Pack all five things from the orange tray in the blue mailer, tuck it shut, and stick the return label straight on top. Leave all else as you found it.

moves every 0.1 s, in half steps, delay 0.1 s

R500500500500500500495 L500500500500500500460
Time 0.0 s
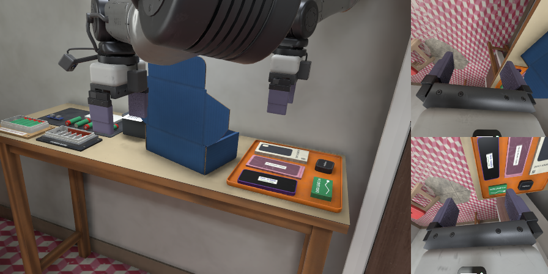C522 R543546416500600500538500592094e599470468 L462550388500600500538500592094e500495317

R502500486500492500500 L496502494502506506460
R505500466500478500500 L490504486505514518460
R508500444500460500500 L483506474509526530500
R510500430500448500500 L477508465511536540460
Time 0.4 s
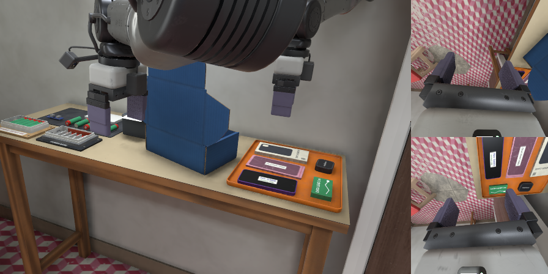C522 R544546409500600500523500597089e597474466 L460551386488599504548502588080e501497310

R510500426500442500500 L471508459515544546460
R510500428500442500500 L471508457519552549460
R508500432500442500500 L471506459521558547464
R508500438500442500500 L475504463521562541500
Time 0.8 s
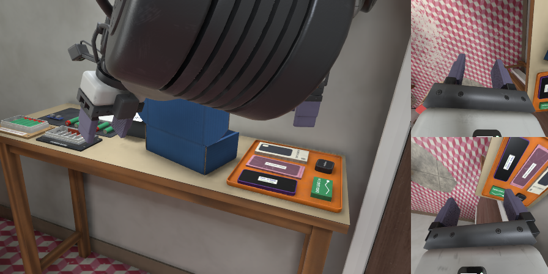C522 R546546394500600500480500598089e591481460 L454552377460588526574514565044e499499289

R506500440500440500500e457526477 L479500471521566533500e455472405
R506500440500440500500 L486498484519570523500
R504500442500442500500 L490492496510574514500
R506500442500442498500 L496490502498576506500
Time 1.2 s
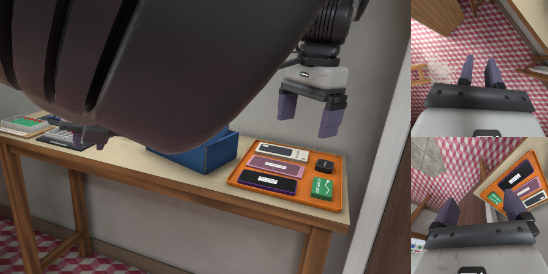C522 R547546383499600500444499583089e585485456 L451552373464576554593523529026e491494274

R504500444500442498500 L498484502482572499500
R502500442500442500500 L498480496466564495500
R501500452500448500500 L502476496452558495500
R503500462500460500500 L506472494442552496500
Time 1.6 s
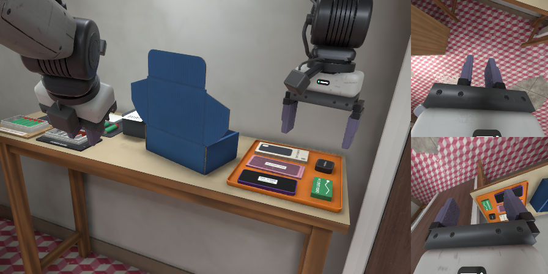C522 R548546370500600500414500551089e575490448 L451549372492585552595523477026e468477274

R501500478500476500500 L506470494440544500500
R502500490 L506472494442538502500
L504476494450530505500
L502480498464520505500
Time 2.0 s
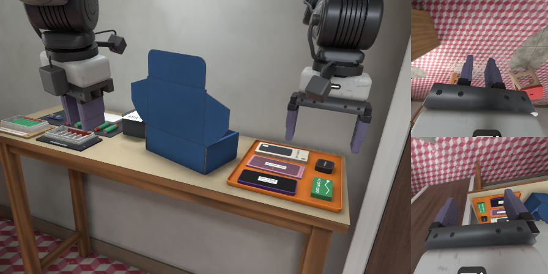C522 R548546366500600500407500538089e570492445 L452543371501599514582507443026e455465288

L500488498478510503500
L500494500490504500500
hold
hold
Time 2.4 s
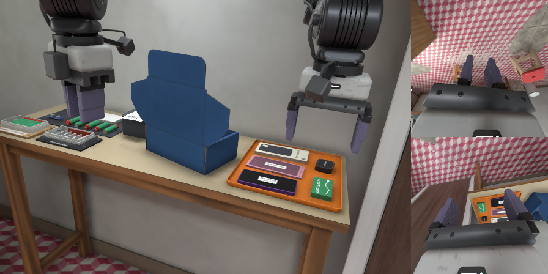C522 R548546366500600500408500538089e570492445 L452541370500600500577500436026e453462295

L500500500
B503500498
B511500492
B523500483
B535501475
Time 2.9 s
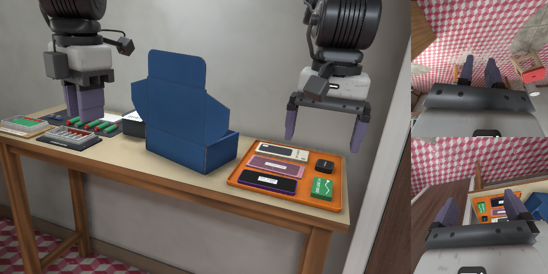C522 R547546367500600500408500540089e569492446 L450541373500600500576500435026e448462300

B545502468
B554503462
B560505458
B564508455
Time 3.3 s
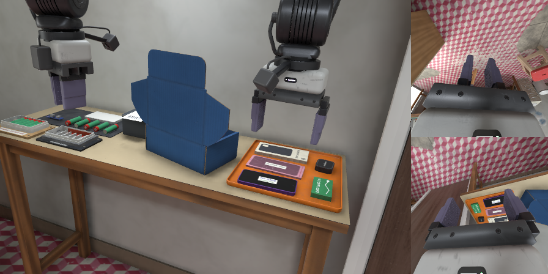C522 R533546375500600500412500547089e562492451 L438541388500600500571500429026e431462314

B565510453
B564512453
B561513455
B556514459
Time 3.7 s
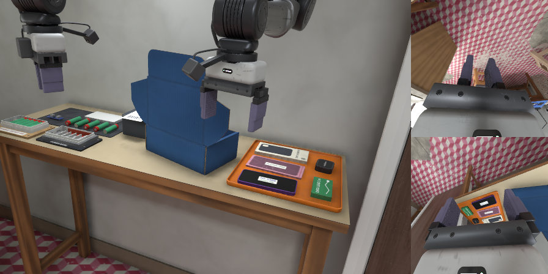C522 R510546387500600500419500559089e550492458 L418541414500600500560500420026e401462340

B549515464
B541514469
B531511476
B520507484
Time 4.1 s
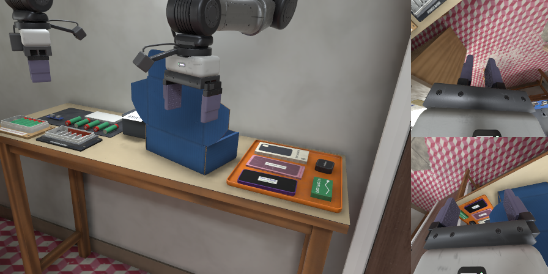C522 R491546397500600500427500568089e538492463 L402541434500600500550500413026e376462365

B509503493
B502501496
B500500491
B502501481
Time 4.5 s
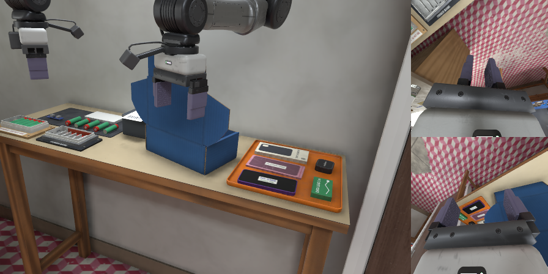C522 R488546398500600500429500570089e538492463 L400541438500600500548500412026e373462369

B504502472
B507503463
B508504456
B509505449
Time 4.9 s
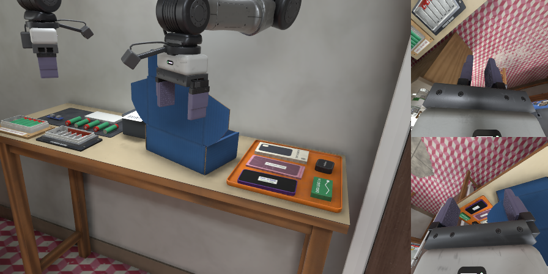C522 R489546399500600500434500575089e543492460 L404541445500600500541500409026e372462378

B509505442
B510506436
B511507430
B512509426
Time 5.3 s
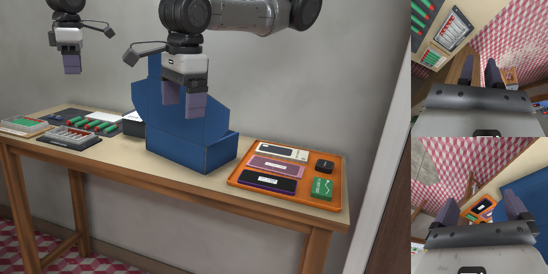C522 R490546401500600500448500585089e553492451 L414541461500600500525500403026e371462400

B512510422
B512511420
B511512417
B511513416
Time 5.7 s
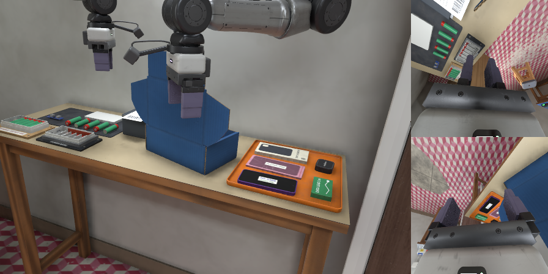C522 R490546402500600500469500595089e564492437 L430541478500600500502500400026e374462428

B510514417
B509514418
B508514419
B507514422
